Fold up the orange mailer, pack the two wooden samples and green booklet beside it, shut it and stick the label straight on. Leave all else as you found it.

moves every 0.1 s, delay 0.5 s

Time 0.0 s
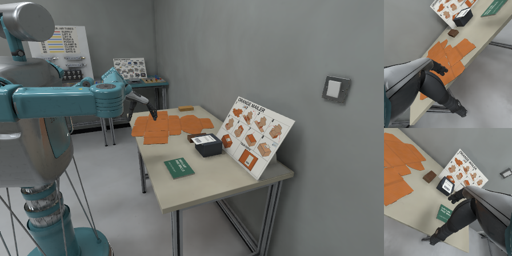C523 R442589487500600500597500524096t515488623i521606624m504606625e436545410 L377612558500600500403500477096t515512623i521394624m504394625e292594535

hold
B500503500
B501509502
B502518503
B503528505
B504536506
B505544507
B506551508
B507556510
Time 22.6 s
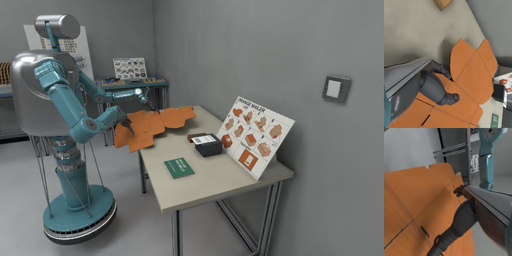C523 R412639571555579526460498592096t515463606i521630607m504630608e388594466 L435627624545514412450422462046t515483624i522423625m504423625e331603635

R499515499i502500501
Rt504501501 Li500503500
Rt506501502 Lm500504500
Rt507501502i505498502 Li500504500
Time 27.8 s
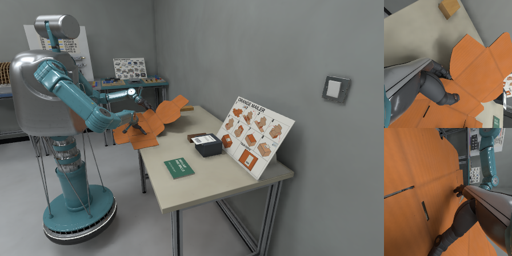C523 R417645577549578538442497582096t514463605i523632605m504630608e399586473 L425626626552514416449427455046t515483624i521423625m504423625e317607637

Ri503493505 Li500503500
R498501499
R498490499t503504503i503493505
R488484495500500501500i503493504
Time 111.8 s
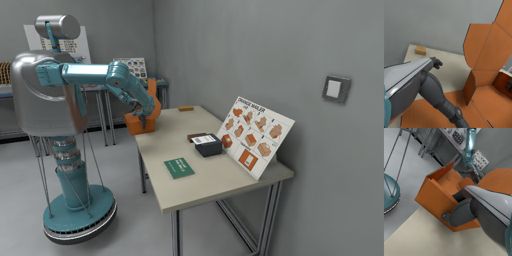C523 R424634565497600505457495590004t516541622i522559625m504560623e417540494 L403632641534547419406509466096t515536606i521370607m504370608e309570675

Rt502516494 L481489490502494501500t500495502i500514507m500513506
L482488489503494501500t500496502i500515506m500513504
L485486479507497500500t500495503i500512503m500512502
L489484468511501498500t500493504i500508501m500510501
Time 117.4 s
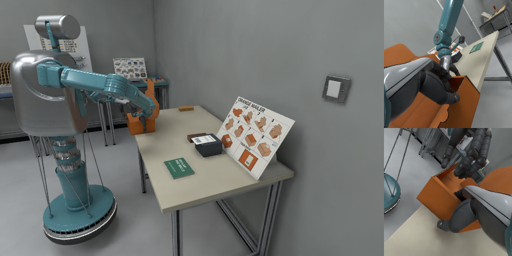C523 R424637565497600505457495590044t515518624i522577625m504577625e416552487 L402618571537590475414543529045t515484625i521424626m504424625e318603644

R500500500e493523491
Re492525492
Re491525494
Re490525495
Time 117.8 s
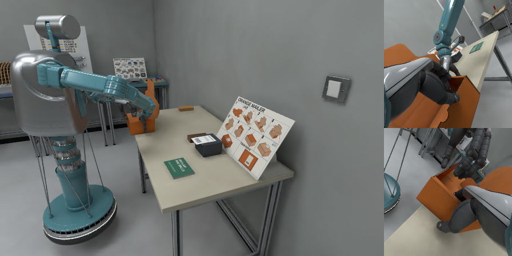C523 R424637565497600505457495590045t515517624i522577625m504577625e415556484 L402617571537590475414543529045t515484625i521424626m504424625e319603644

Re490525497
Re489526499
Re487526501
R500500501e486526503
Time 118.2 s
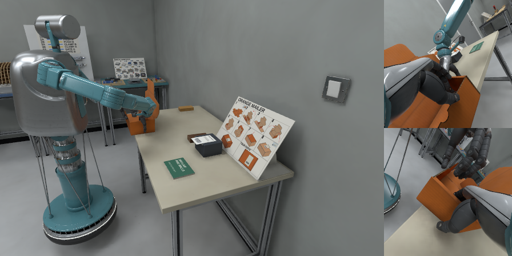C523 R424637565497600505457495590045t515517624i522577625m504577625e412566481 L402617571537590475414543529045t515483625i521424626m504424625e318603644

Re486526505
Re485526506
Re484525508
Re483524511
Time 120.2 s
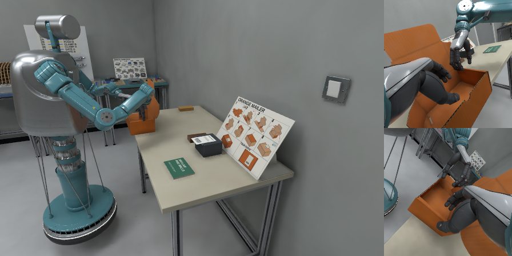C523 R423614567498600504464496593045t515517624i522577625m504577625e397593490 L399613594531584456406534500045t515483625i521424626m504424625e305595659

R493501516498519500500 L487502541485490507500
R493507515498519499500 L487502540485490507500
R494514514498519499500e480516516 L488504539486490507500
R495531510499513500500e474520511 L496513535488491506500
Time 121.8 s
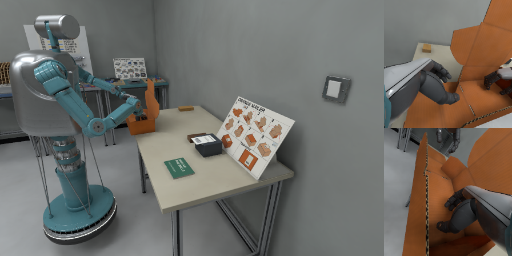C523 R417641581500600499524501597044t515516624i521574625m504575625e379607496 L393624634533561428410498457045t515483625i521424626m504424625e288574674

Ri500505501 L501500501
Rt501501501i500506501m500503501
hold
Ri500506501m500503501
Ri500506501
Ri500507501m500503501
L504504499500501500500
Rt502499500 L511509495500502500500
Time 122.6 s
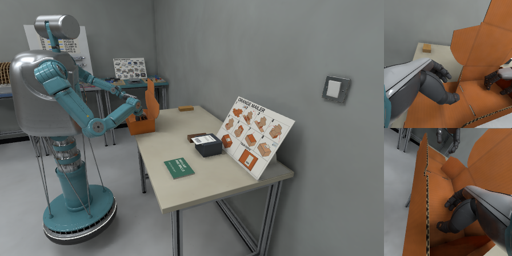C523 R417641581500600499524501597043t515517625i521575625m504577625e379607496 L393624634533561428410498457045t515483625i521424626m504424625e288574674

L515513486500502501500
Ri500508501 L512515473502501501500
L509512463503498501500e500545469
Ri500509501 L507507456503492500500
L510503457502486500500
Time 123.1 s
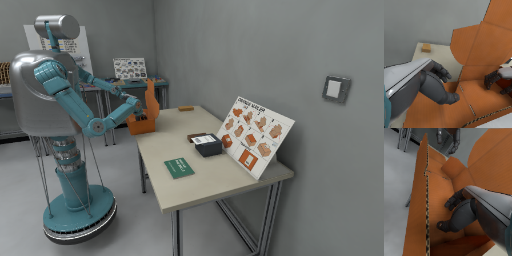C523 R417641581500600500524500597044t515517625i521575625m504577625e379607496 L396626633532561428409498458045t515483625i521424626m504424625e290576673

L520500462502483500500
Rt502499500i500510501 L528500469501485500500i500499500
L528501478500488500500
Rt502498500i500510500 L522501487500492500500
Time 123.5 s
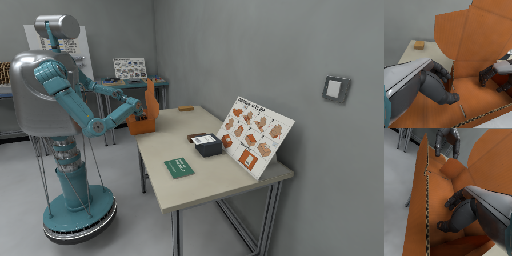C523 R417641581500600500524500597044t515517625i521575625m504577625e379607496 L399630619534564431411499455045t515483625i521424626m504424625e292593661

L512500494
Ri500511500 Li500499499
hold
Ri500507500m499503501 L498497500m500499500
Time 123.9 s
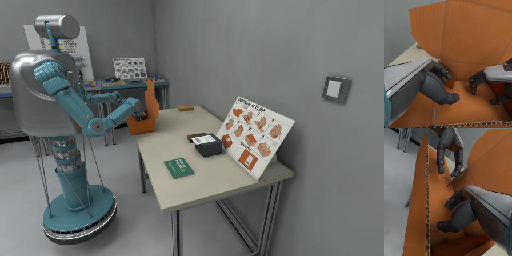C523 R417641580500600500524500597044t515517624i521575626m504577625e379607496 L409631606548564440422499437045t515483625i521424626m504424625e296610637

L491489500
Rt501499500m499502501 L482480502501500499500
Rt500504500i500498500m500499500 L473471505502500499500i500499501
Rt501508499i500494500m500498500 L466467511503500498500
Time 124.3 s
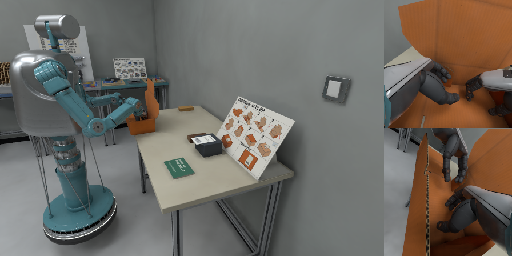C523 R417641581500600500524500597046t515517624i521580625m504577625e379607496 L412630605550564442424500435045t515483625i521423625m504424625e299612633

Rt501512498i500492499m500496499 L463469520505499497500i500501500e466485523
L463477529506499497500i500501500
Rt500506500i500494500m500499500 L466488537506499497500
Rt500499501 L468497542506499497500
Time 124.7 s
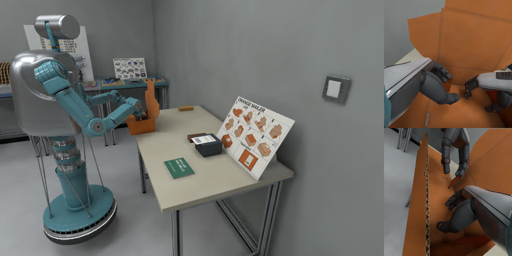C523 R417641581500600500524500597047t515517624i521581625m504576625e379607496 L403620606551565444425502434046t515483625i521422625m504423625e293611635

Rt499496501m500502500 L469500544506499497500
Rt499494501i500496500m500502500 L469505542505499497500
Rt499493501i500497500 L466514533504499498500
L470524518503499499500
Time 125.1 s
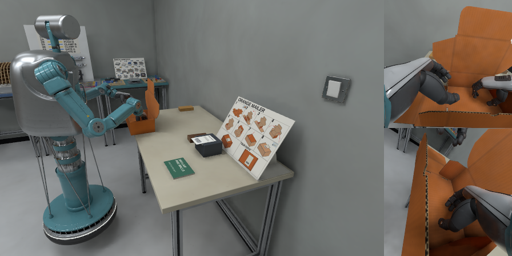C523 R417641581500600501524499597034t516527623i521578625m504573624e379607496 L388612620555567450426511434045t515483625i521423625m504423625e277603645

Rt499493501 L485534494
Rt500493501i500498500 L505536477501500500500
L523528471500502501500
L537517476501505502500
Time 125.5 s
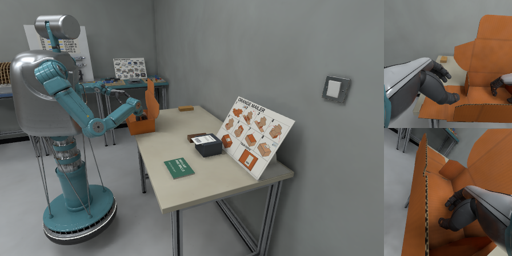C523 R417641581500600501524499597035t516526623i521578625m504575625e379607496 L376615634558568455427518434045t515483625i521423625m504423625e258587651

L547506489503510504500
Rm500501501 L550499496505514505500
Rt500494501 L547496490505516505500
L540497478504517504500e557492528
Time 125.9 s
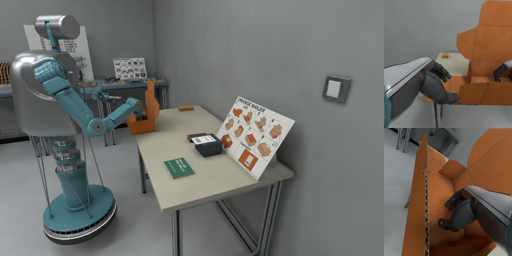C523 R417641581500600501524499597037t516524623i521578625m504575625e379607496 L376628628558568455427519435045t515483625i521423625m504423625e258595641

L529498471503518503500t501498499
L517499468503519502500t502497499
L508500465502519501500
L501500467502517501500t502499500
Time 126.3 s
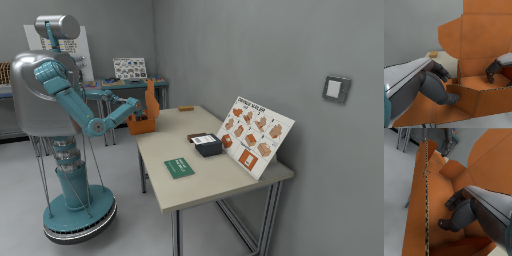C523 R417641581500600500524500597038t516524623i521578625m504575625e379607496 L396629621543575449414517453047t514485625i521423625m504423625e282598653

L496500473501514501500
L495500481501510500500
L497500490500505500500
Lt502502500
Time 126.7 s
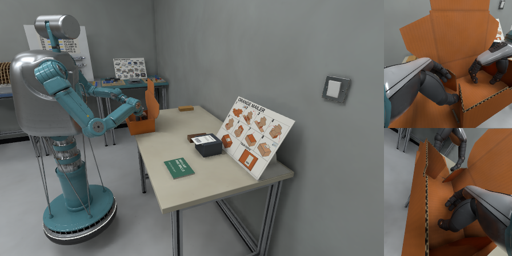C523 R417641581500600500524500597038t516523623i521578625m504575625e379607496 L402629609528578444405516475044t514482624i521423625m504423625e299594660

Lt502502501m501501500
hold
L501501500t501502501
hold
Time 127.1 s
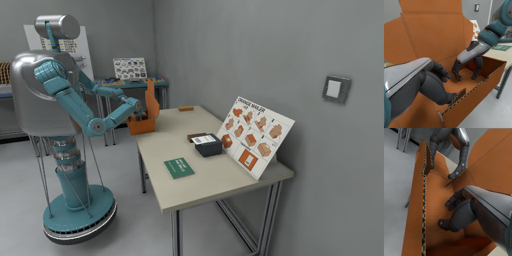C523 R417641581500600500524500597038t516523623i521578625m504575625e379607496 L400629601519579441402516490044t515481624i521423625m504423625e303593661

hold
Lm499499501
hold
Lt500501499
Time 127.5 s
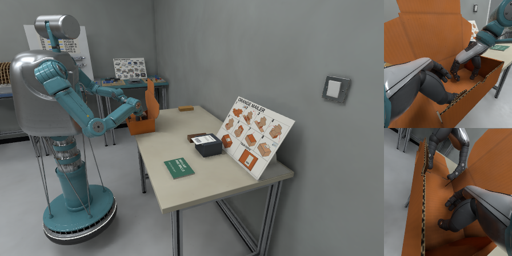C523 R417641581500600500524500597038t516523623i521578625m504575625e379607496 L400629601519579441402516490045t516483625i521423625m504424626e303593661

L501501499m500499500
hold
Lm500499499
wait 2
L503492505t500506500i500495500m500494500
L504483512t499514500i500490500m500487500
L497478522502499497500t500521499i500485500m500480499
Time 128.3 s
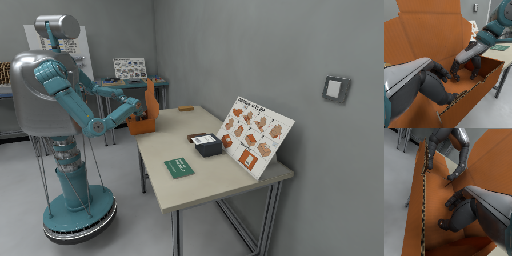C523 R417641581500600500524500597038t516523623i521578625m504575625e379607496 L400629601519579441402516490045t516483624i521423625m504423626e304593661

L486481529504498494500t500520499m500483499
L472494530506497490500t501515499m499488500
L461506526507496488500i500498500m500500501
R498509496 L457512523507496488500t501503500m500505501
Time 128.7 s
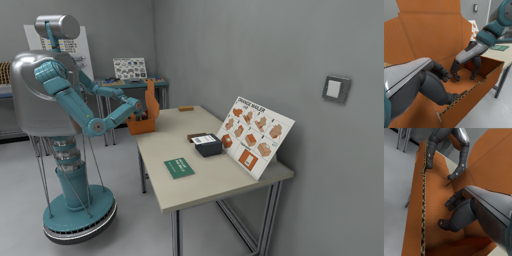C523 R417641581500600500524500597038t516523623i521578625m504575625e379607496 L401626603519579441402516490056t515488624i521418625m504417625e304591663

R497509495 L459512521507497488500t500494501
R496509495 L461513520507497488500t500491501m500503500
R494509494 L460513520507497488500
R492509494 L458514522508497488500
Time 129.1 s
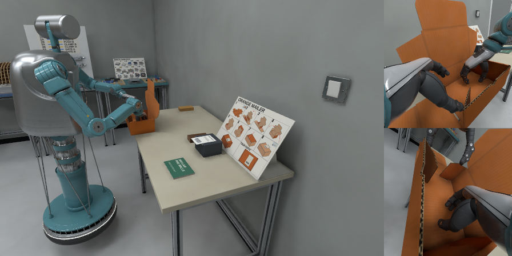C523 R417641581500600500524500597038t516523623i521578625m504575625e379607496 L391622615532580449405530488089t515508623i521407625m504401625e288584668

R492509494 L456515524508496488500
R492509494 L456517525508495487500
R493509495 L457519525509495486500
R494509496 L464523521510495485500e477513457
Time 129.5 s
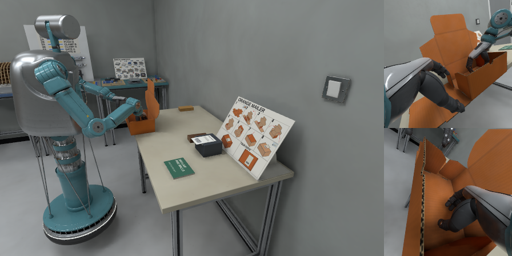C523 R417641581500600500525500597040t515523624i520578625m504576625e378607496 L377626623546578457412545487081t516502624i521407626m504406625e265581661

L478530513510495485500e493527457
L492536506509495485500e509537461
L503539500509496485500e522542466
L509541497509496485500
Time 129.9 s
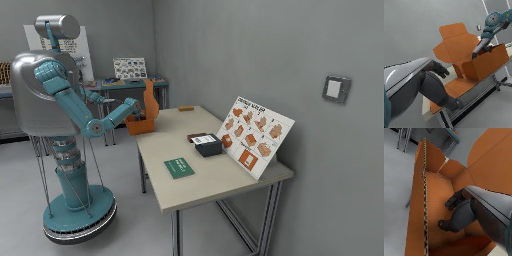C523 R415641580501600500525500597040t514522624i520578625m504576625e377608494 L360632633562572468422562489079t516500624i521407626m504406625e247580647

L512542496509495486500
L511538496508496487500
L508530497506497490500
L506520498504498494500
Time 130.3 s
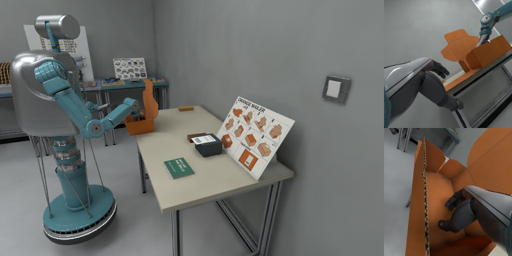C523 R414641580501600500525500597040t514522624i520577625m504576625e377608494 L352644638578560482439579495079t516500624i521407626m504406625e249594630

L503510499502499498500
hold
hold
hold
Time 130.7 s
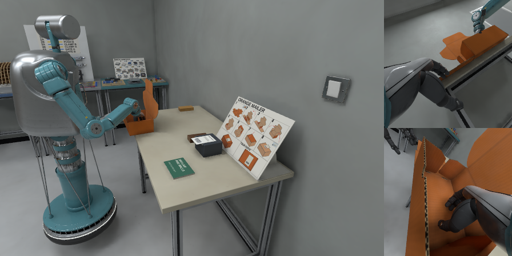C523 R414641580501600500525500597040t514522624i520577625m504576625e377608494 L357659637590543494457590502079t516500624i521407626m504406625e267608622

hold
hold
L500500501
hold
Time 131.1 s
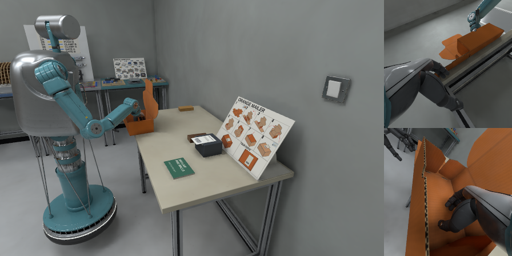C523 R414641580501600500525500597040t514522624i520577625m504576625e377608494 L358663637592540496460592504079t516500624i521407626m504406625e270610621

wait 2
L510504497500499500500t500495500i500504500m500504500
L519504495500498500500t500490500i500509500m500510500
L521493497498498501500t500488500i500511500m500512500
L515479501497500501500t499489500i500511500m500511500
L508467504498505502500t500491500i500505500m500502500
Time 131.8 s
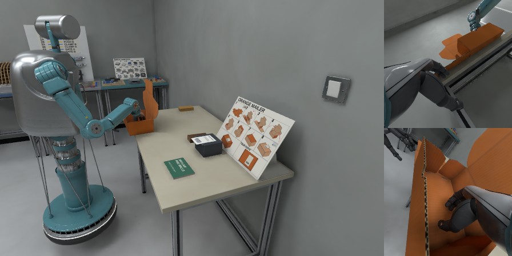C523 R414641580501600500525500597040t514522624i520577625m504576625e377608494 L358663637591540496460592504078t516500624i521407626m504406625e270610621

L505461503499510502500t501478497i500513499m500507499
L506459501501514502500t503466491i500522495m500512497
L507461500502515501500t502473492m500512497
L509463498503515501500t499516502i500491501m500496501
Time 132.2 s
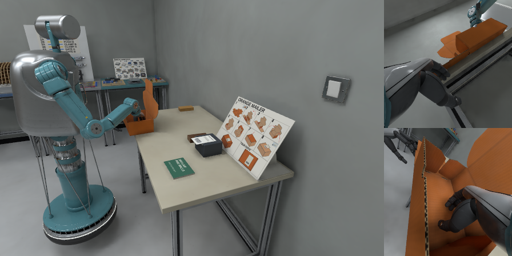C523 R414641580501600500525500597040t514522624i520577625m504576625e377608494 L365660636591541497459591501055t515488624i521418626m504419625e271610620

L510465496503516502500t498527506m500489503
L512468492503516503500m500488503
L514472489502515503500m500493501
L515475487502515503500m500498500
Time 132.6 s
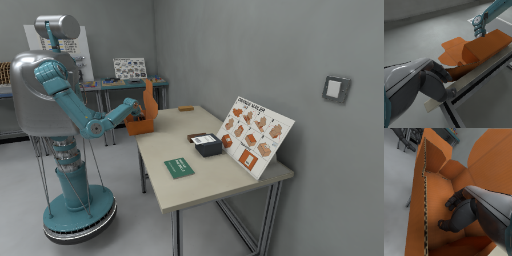C523 R414641580501600500525500597040t515522624i520577625m504576625e377608494 L368642636587544479457590511006t517456618i521440621m504432623e263603632

L515475486502516503500i500498500m500502499
L517478484503515504500i500497500m500503499
L519481482503515505500
L521484481503515505500
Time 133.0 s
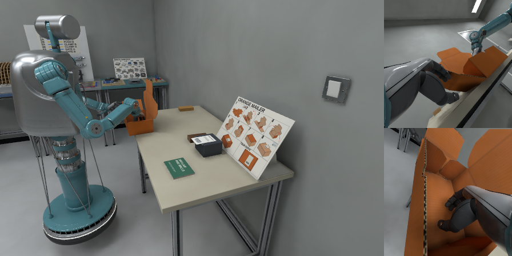C523 R414641580501600500525500597040t515521624i520577625m504576625e377608494 L373629632579549462458587524048t515484624i521424625m504419626e264595647

L522486480504515505500i501498501m500501500
L522489479505513505500i501498501
L520492480507512506500
L518497482509511507500
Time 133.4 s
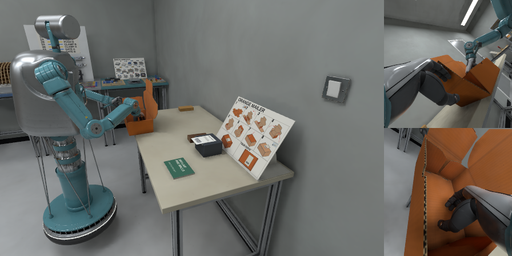C523 R414641580501600500525500597040t515521624i520577625m504576625e377608494 L378621625568554450459584535048t515485624i521423625m504421625e273589659

L517500485510510507500i500498500
L515503488511508507500
L512505490512507508500
L509506492513506508500i499498500
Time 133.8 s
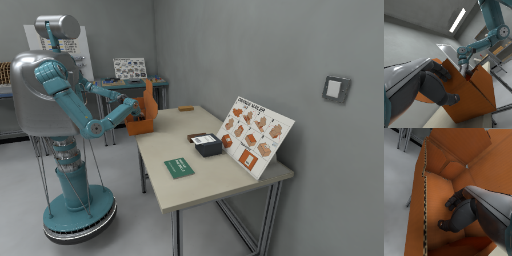C523 R414641580501600500525500597040t515521624i520577625m504576625e377608494 L386617616553563443461578549048t515485624i522422626m504422625e287585667

L508506494513506508500
L508507495513505508500
L508508496512505507500
L508514498507506505500
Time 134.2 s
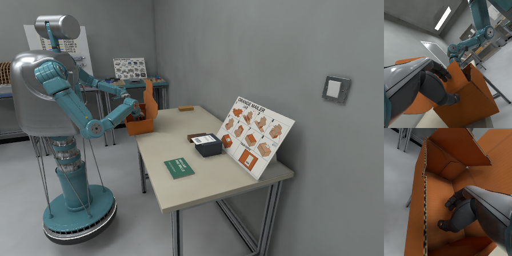C523 R414641580501600500525500597040t515521624i520577625m504576625e377608494 L392618611536578449460562567048t515485624i522422626m504422625e300581671

L507519500503506503500i500501500
L504515500i500502500
L502506500500501500500m499500501
hold
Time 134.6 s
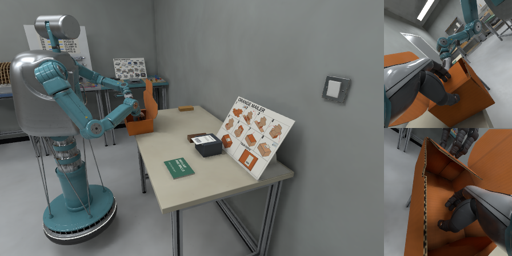C523 R414641580501600500525500597040t515521624i520577625m504576625e377608494 L394621609525588460460547579048t515485624i521420626m504422625e310575673

hold
L505504502505501503500t500497500
L510507505509501506500t500492500
L513508507511501507500t500488501
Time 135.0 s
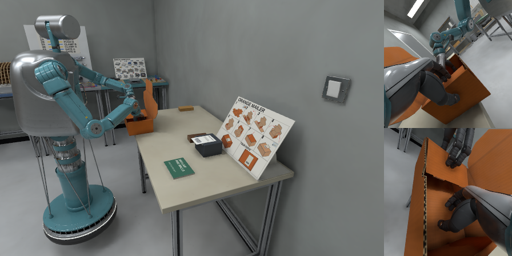C523 R414641580501600500525500597040t515521624i520577625m504576625e377608494 L396626609521589460464545582048t515485624i521422626m504422625e315578671

L512509507511501507500t500493501
L507509505513501507500t500498499i500506499m501505499
L503510503515501507500i500507499
L501510502515500507500t500496498i500508499m500506499
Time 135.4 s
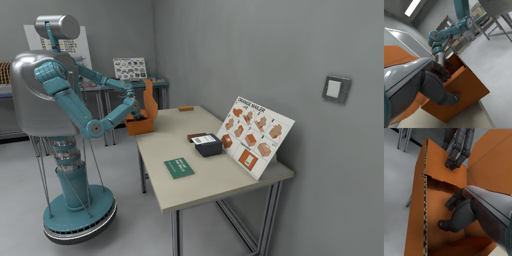C523 R414641580501600500525500597040t515521624i520577625m504576625e377608494 L398628611516593467463536585044t516480624i521421626m504421626e318576670

L500509502514500506500
L499508501512500505500
L499507501509500504500t500498500i500504500m500502500
L500504501505500502500t500497500i500504500m500502500
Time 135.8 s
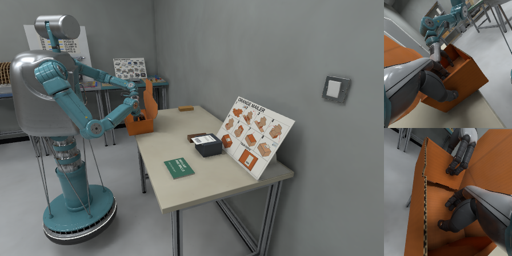C523 R414641580501600500525500597040t515522624i520577625m504576625e377608494 L400631613507598483462519590037t516476624i521425625m504424625e326572670

Lt500496500i500505500m500503500
Lt500495499i500506499m500504500
Lt500494499i500508499m500505500
L500502502t500494498i500509498m500505499
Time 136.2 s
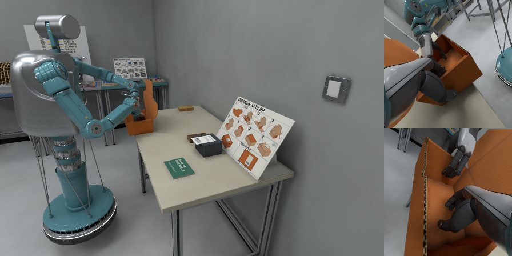C523 R414641580501600500525500597040t515521624i520577625m504576625e377608494 L400634614500600500461499592029t516472623i521429625m504428625e332569668

Lt500494499i499509499m500505499
R500500500500500500500 L500500500t500493498i499510498m500505498
Lt500492498m500505499
Lt501489497i500511498m500506499
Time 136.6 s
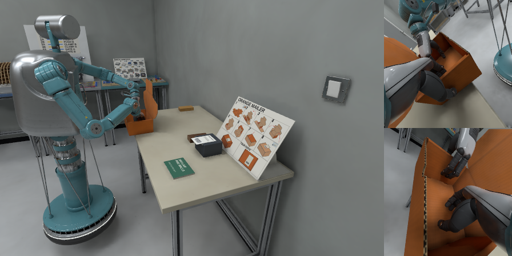C523 R414641580500600500525500597040t515522624i520577625m504576625e377608494 L400634614500600501461499592023t516467623i521430625m504429625e332569668

R500501500 L500501501t501487496i500511497
Lt501486495i500511497m500506498
Lt501484495i500512497m501507498
R499504499499500501500 L500502501
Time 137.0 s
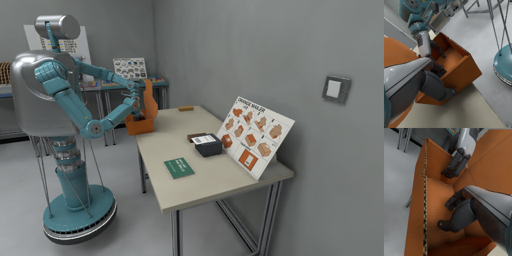C523 R414641580501600500525499597042t515519624i521576625m504576625e377609494 L400634614499600501461499592021t516467623i521432625m504431625e332569668

R498508497498500501500 L500503502t502483494i499513496
R498510497 Lt502482494i499514496m500507498
R498510497 Lt502481493i499515495m500508497
L501503502t502480492i499516495
Lt502479492m500509497
Lt502478491i499517495
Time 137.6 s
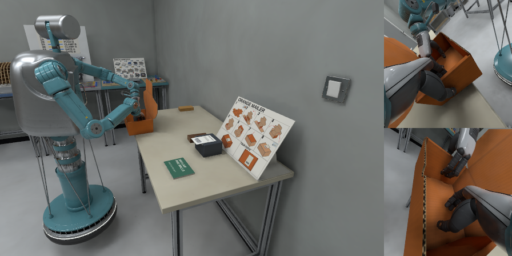C523 R414641580501600500525500597042t515520624i521576625m504577625e377608495 L400634614500600501461499592019t516467623i521433625m505432625e332569668

hold
Lt502477490i499518494m500509497
Lt503476490i499519494
L501503502500500500500t503475490m500510497
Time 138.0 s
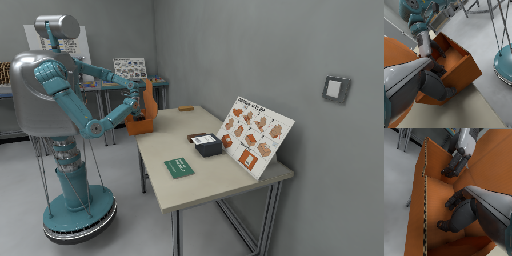C523 R414641580501600500525500597042t515520624i521577625m504577625e377608495 L400634614500600501461499592019t516466623i521433625m504432625e332569668

L500503503496500498500t503474489i500520493
L500503504492499496500t503473488i500520493
L500502504490499496500i500520493m501510497
L501501502493500497500t503473487i499521492m501511496
